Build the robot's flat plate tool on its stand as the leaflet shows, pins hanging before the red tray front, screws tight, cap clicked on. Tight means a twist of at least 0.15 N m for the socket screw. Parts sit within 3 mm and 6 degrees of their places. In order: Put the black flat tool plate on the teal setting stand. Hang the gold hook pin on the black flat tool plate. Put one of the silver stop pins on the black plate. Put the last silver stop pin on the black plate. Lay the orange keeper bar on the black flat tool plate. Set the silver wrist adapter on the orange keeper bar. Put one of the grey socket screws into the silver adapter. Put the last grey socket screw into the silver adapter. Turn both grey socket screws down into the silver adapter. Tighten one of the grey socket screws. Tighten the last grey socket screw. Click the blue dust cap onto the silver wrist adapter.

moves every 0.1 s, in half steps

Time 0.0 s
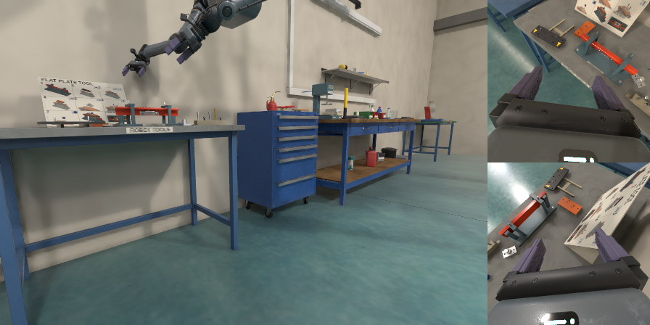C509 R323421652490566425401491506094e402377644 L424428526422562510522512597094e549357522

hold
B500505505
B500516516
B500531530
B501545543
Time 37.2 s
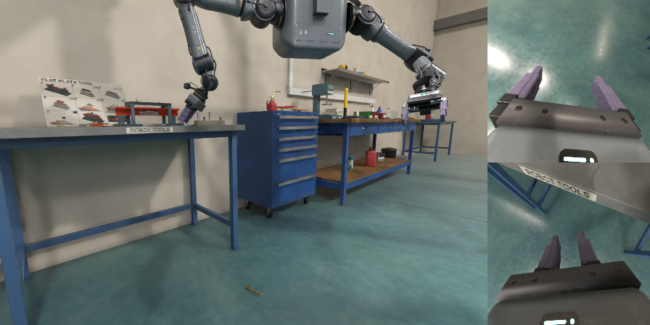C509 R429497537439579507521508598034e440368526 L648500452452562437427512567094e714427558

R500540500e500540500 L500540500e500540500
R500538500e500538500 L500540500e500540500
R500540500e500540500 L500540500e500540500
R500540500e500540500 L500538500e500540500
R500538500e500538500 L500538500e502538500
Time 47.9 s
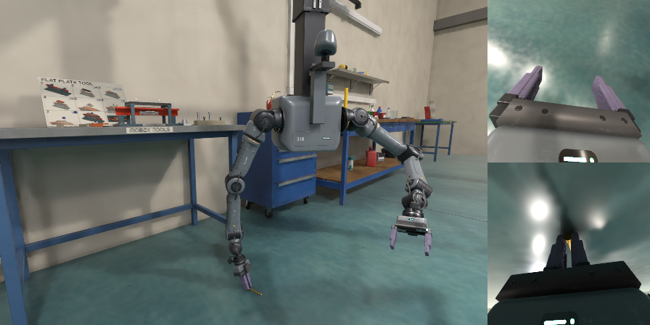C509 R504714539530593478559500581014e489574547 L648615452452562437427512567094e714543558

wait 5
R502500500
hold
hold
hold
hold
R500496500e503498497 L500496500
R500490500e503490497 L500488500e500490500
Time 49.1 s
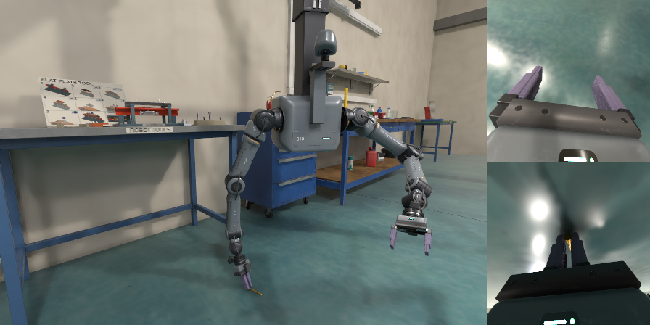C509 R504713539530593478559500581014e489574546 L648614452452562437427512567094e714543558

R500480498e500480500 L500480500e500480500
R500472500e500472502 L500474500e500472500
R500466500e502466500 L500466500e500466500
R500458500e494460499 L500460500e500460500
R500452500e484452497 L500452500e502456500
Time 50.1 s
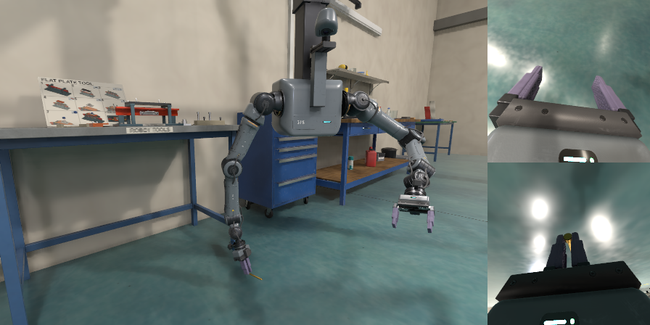C509 R504691539530593478559500581014e485553545 L648592452452562437427512567094e715523558

R500460500e504460501 L500462500e500460500
R498460500e504462501 L500462500e500460500
R500458500e498458500 L500458500e500458500
R500460500e500460500 L500458500e500458500
R500462500e504462501 L500462500e500460500
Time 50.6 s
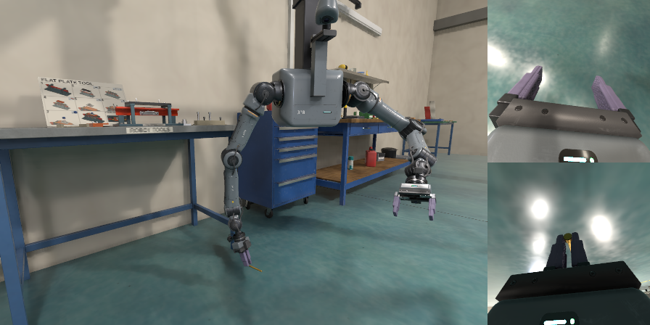C509 R504680539530593478559500581014e485541545 L648581452452562437427512567094e715511558

R500458500e498460500 L500460500e500460500
R500458500e498458500 L500458500e500460500
R500462500e504462501 L500460500e500460500
R500462500e506462501 L500464500e500462500
R502460498e500460500 L500460500e500460500
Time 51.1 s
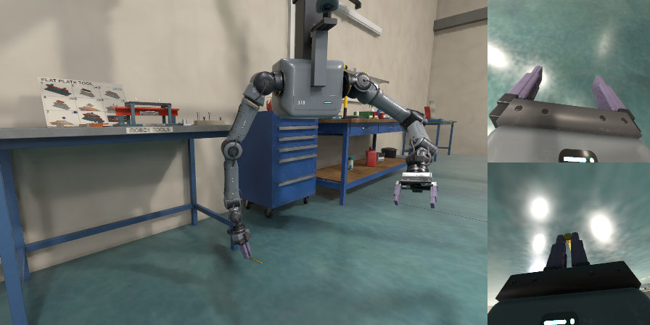C509 R504669539530593478559500581014e486530545 L648570452452562437427512567094e715500558

R500460498e500460500 L500460500e500460500
R498458500e498460500 L500460500e500460500
R500458502e498458500 L500458500e500458500
R500458500e498458500 L500458500e500458500
R502460500e500460502 L500460500e500460500
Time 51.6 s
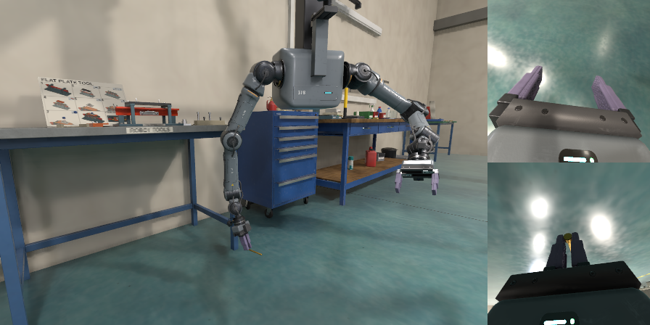C509 R504658539530593478559500581014e485519545 L648558452452562437427512567094e715489558

R500460500e502460502 L500460500e500460500
R500460500e500460500 L500460500e500460500
R500462500e504462501 L500462500e500462500
R500460500e500460500 L500460500e500460500
R500460500e500460500 L500460500e500460500
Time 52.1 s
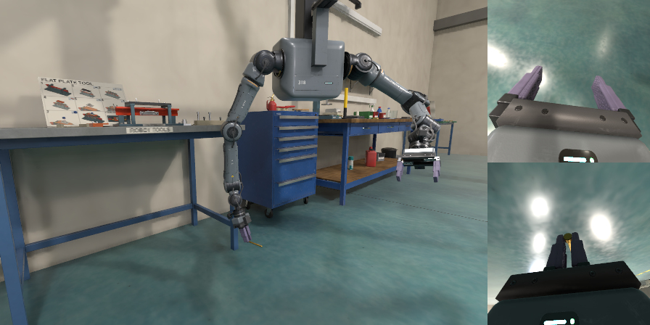C509 R504647539530593478559500581014e485508545 L648547452452562437427512567094e715478558

R498460500e502460500 L500462500e500460500
R500462500e508462502 L498464500e498462500
R500466500e518466504 L500466500e496464499
R500474500e523474507 L500474500e496468499
R502482500e513482505 L500482500e498478500
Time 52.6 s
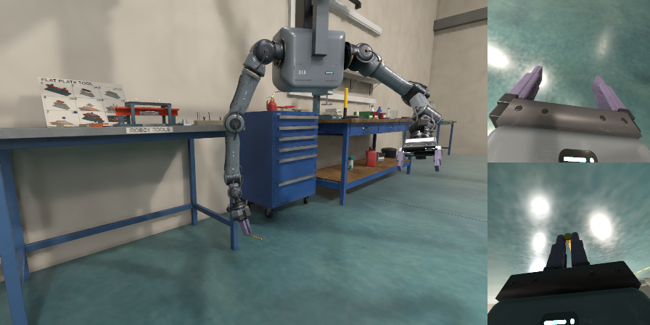C509 R504638539530593478559500581014e489498546 L648539452452562437427512567094e714468558

L500490500
hold
R498498500
hold
hold
hold
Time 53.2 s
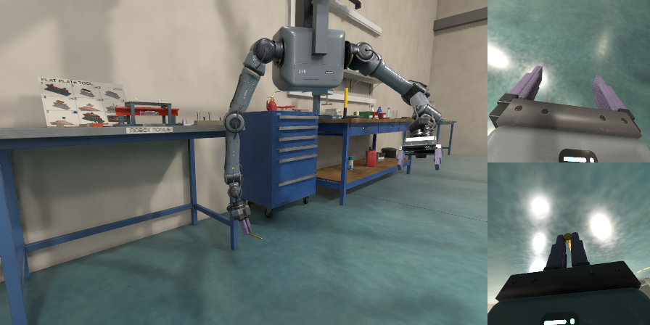C509 R504637539530593478559500581014e489497546 L648538452452562437427512567094e714467558

R500498500 L500498500
R498492500e500492500 L500492500e500492500
R498484500e502484500 L500484500e500484500
R500476500e504476501 L500476500e500476500
R502468500e502470500 L500470500e500468500
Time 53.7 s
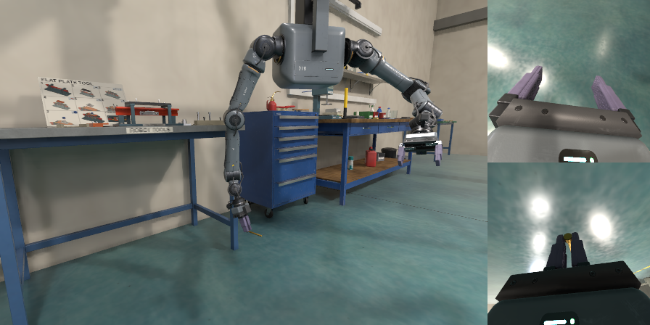C509 R504633539530593478559500581014e489494546 L648534452452562437427512567094e714463558

R500462500e500462500 L500462500e500462500
R498454500e490456498 L500456500e502458500
R500448500e478448495 L500448500e504454501
R500448500e478450495 L498448500e504454501
R500456500e492456498 L498456500e502458500
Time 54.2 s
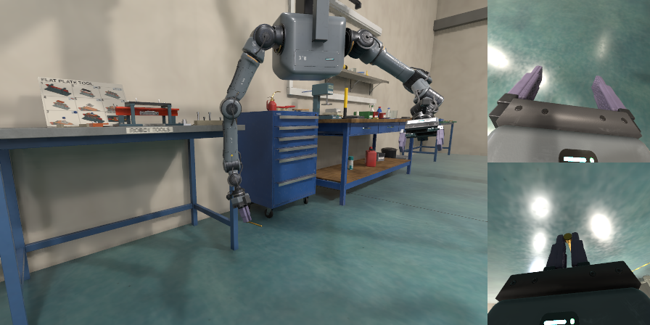C509 R504620539530593478559501581014e485481545 L648521452452562437427512567094e715452558

R500460500e500460500 L500462500e500460500
R502460500e500460500 L502460500e500460500
R502462500e504462501 L500462500e500460500
R500460500e502460500 L500460500e500460500
R500460500e504460501 L500460500e500460500
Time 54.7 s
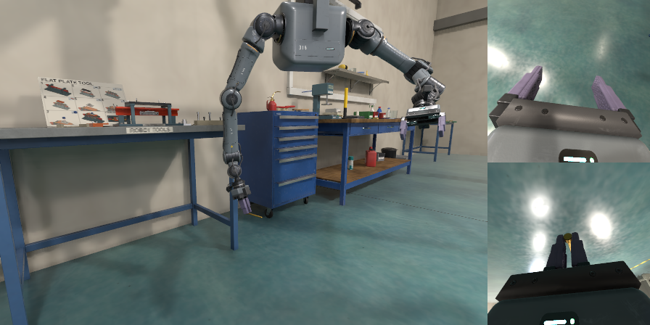C509 R504609539530593478559500581014e485470545 L648510452452561437427512567094e715440558

R500458500e500458500 L500460500e500460500
R502456500e496458499 L500458500e500458500
R498458500e500458500 L500458500e500458500
R500458500e500458500 L500458500e500458500
R502460500e502460500 L500460500e500460500
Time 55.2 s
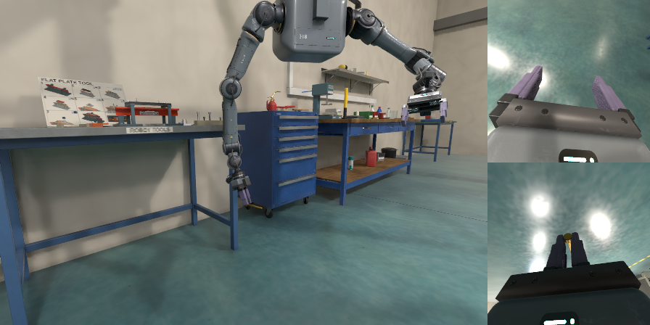C509 R504598539530593478559500581014e485459545 L648498452452562437427512567094e715429558

R500462500e504462501 L500460500e500460500
R500458500e498458500 L500458500e500460500
R500458500e500458500 L500460500e500460500
R498458500e500458500 L500460500e500458500
R500458500e498458500 L500458500e500458500
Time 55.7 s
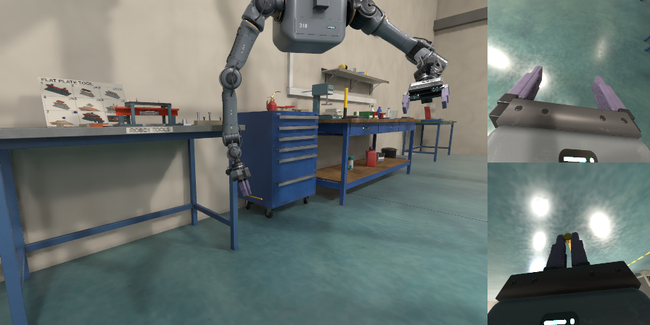C509 R504586539530593478559500581014e485447545 L648487452452562437427512567094e715418558

R500458500e498458500 L500456500e500458500
R500458500e500458500 L500458500e500458500
R500460500e504460501 L500462500e500460500
R500460500e502460500 L500460500e500460500
R500460500e504462501 L500460500e500460500
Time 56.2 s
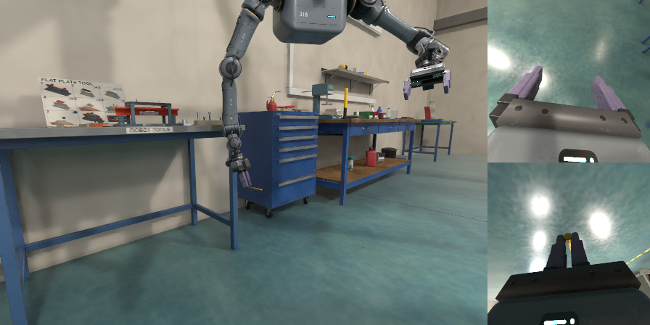C509 R504575539530593478559500581014e485436545 L648476452452562437427512567094e715406558

R500460500e502460500 L500460500e500458500
R500460498e500460502 L500460500e500460500
R500460500e498460502 L500460500e500460500
R500460502e500460500 L500462500e500462500
R500464500e510464502 L500466500e498462500
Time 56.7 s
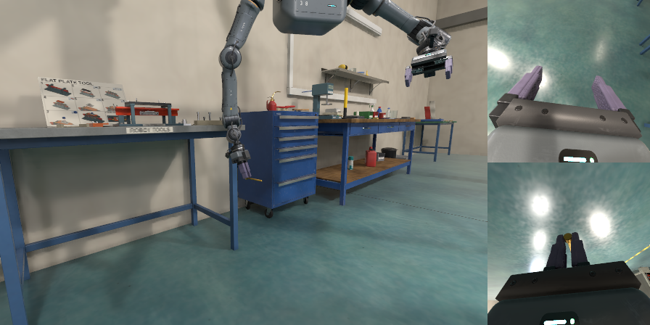C509 R504564539530593478559500581014e485425545 L648465452452562437427512567094e715395558

R500472500e527472508 L500472500e496466499
R500482500e521482507 L500480500e496476499
R502490500e506490501 L500488500e500488500
R498496500
hold
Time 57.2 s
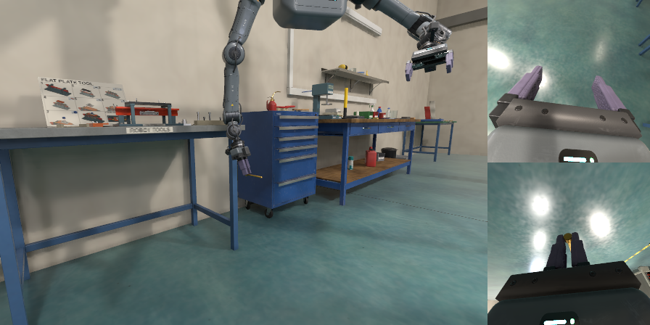C509 R504561539530593478559501581014e489420546 L648461452452562437427512567094e714390558

R500498500
hold
hold
B500503500
B501513499
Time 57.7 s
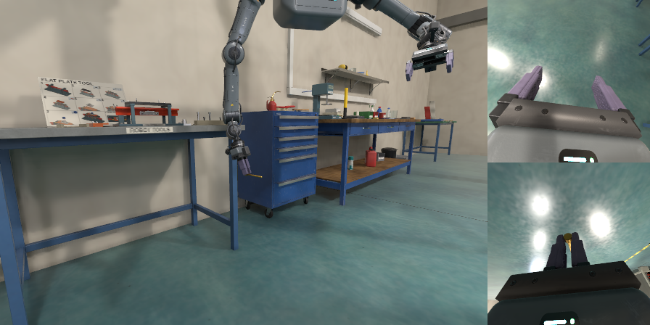C509 R505560539530593478559501581014e489420546 L649461452452561437427512567094e715390558

B502526498
B502532498
B502527499
B501514500
hold
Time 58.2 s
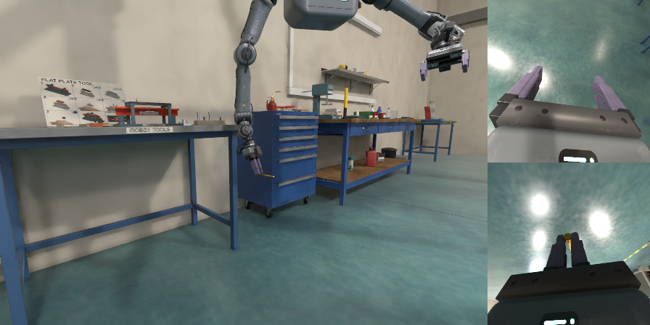C509 R518561541530593478559500581014e502420548 L662461453452562437427512567094e727390559

hold
hold
hold
hold
hold
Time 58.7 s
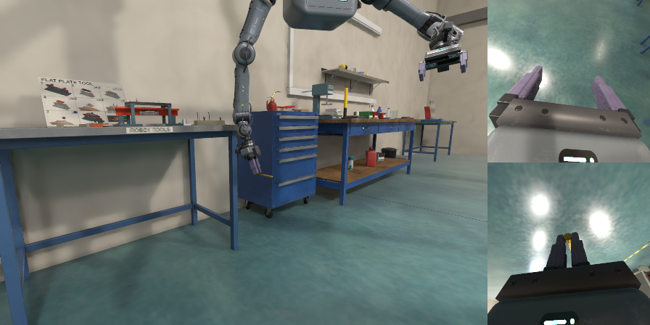C509 R517561541530593478559500581014e501420548 L660461453452562437427512567094e727390559

R476482505505500505500
R452462512510500512500
R427444517513500517500
R422438520515500517500
R422434522515500517500
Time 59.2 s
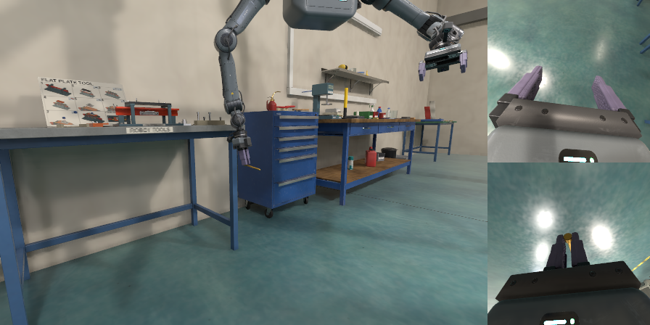C509 R501548545516598488559500581014e481408542 L660461453452561437427512567094e727390559

R420434522516502520500
R417434523516502520500
R418434521516500520500
R420434522516500520500e455434474
R420434522516500520500e460434475
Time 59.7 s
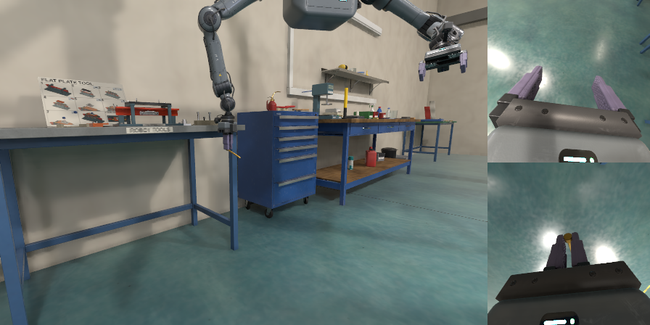C509 R479529551497600502560500580014e464388535 L661461453452561437427512567094e727390559

R417434523516500520500e465436480
R417434523516502520500
R418432521516502520500
R418432521516500520500
R417432523516500520500
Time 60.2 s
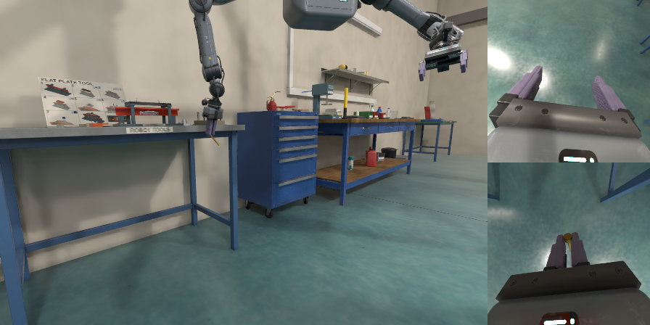C509 R456510557478596517561499580014e456371531 L661461453452562437427512567094e727390559

R419432523516502520500
R420432522516502520500
R418430521516500520500
R418430521516500520500
R417430523516500522500
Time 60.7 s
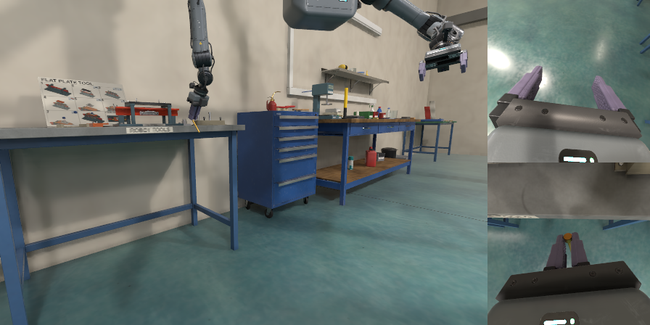C509 R433491563461586531561499579014e453356529 L661461453452562437427512567094e727390559

R420430522516500522500
R420428522516502520500
R418428521516502520500
R418428521516500520500
R420428522516500520500
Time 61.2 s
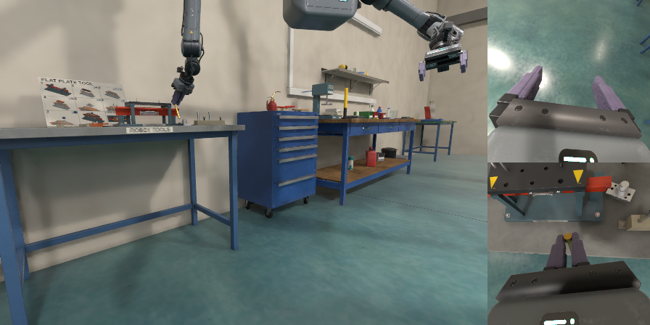C509 R411471569446572544562499579014e452346528 L661461453452562437427512567094e727390559

R422428522516502522500
R420428522516502522500
R420428520516500520500
R420430522516500520500
R420436520516500522500
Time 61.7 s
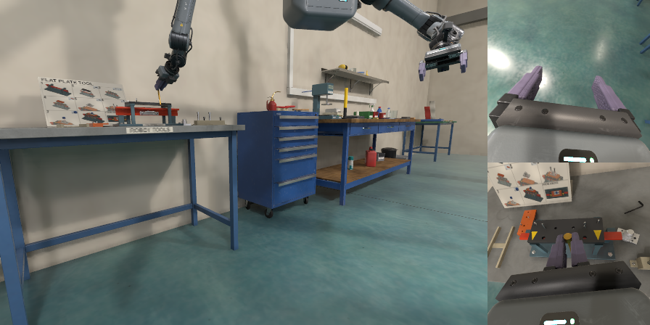C509 R388452575434553554563500578014e452342527 L661461453452562437427512567094e727390559

R429460517516500520500
R444484514513500515500
R469498510506500510500
hold
hold
hold
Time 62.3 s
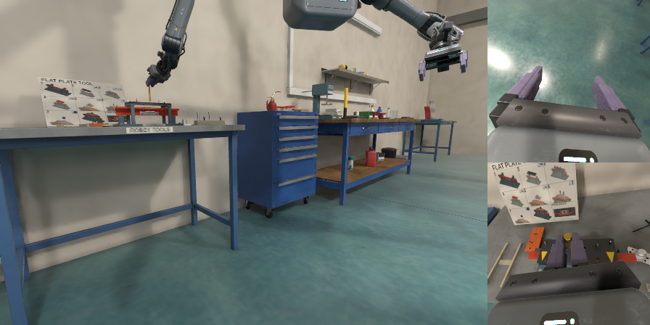C509 R378448577429542557563500578014e452348528 L661461453452562437427512567094e727390559

hold
R500508498
R502516498
R502518498
R500516498
R500510500
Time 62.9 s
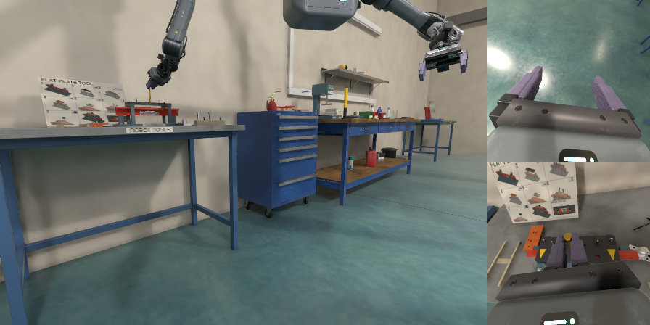C509 R379452577429542557563500578014e452351528 L661461453452562437427512567094e727390559

hold
hold
hold
hold
R500524500
R500546500
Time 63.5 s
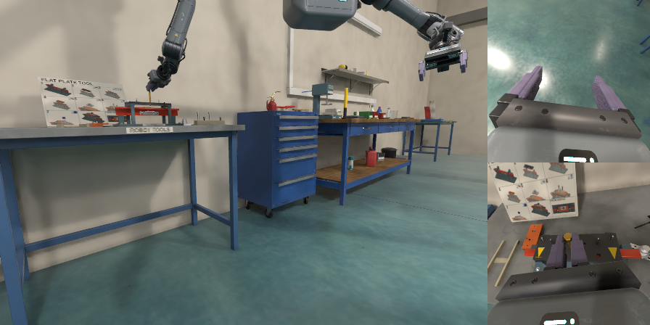C509 R378455577430542557563500578014e452354529 L660461453452562437427512567094e727390559

R502556498
R500554498
R500544500
R500530500500500500500
R500514498
